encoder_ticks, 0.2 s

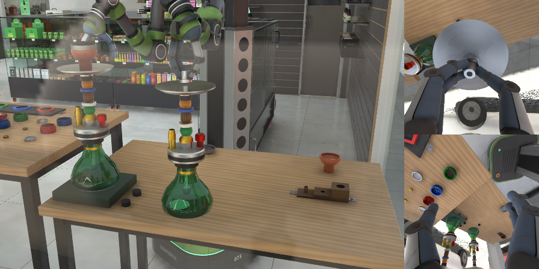R joints -12 4 135 -4 -98 -161, 466 -122 1063, 2 17 -98, -100 9 0, 126, tips 0 -72 145, 12 71 146, -12 71 147. L joints 32 42 80 -37 -102 -128, 572 601 1094, 0 -1 -100, -15 99 -1, 11, tips 0 14 144, 12 -13 146, -12 -14 146. Torso joints 677. Base. Camera 1227 1457 1277, -61 -73 -31, -77 64 0
1912,2094,3589,2006,928,216,126,0,-72,145,12,71,146,-12,71,147,2411,2530,2962,1630,889,594,11,0,14,144,12,-13,146,-12,-14,146,677,0,0,2048

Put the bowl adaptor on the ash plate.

1912,2094,3589,2006,928,216,126,0,-72,145,12,71,146,-12,71,147,2412,2519,2948,1635,904,606,0,0,-18,124,12,16,129,-12,15,130,677,0,0,2048
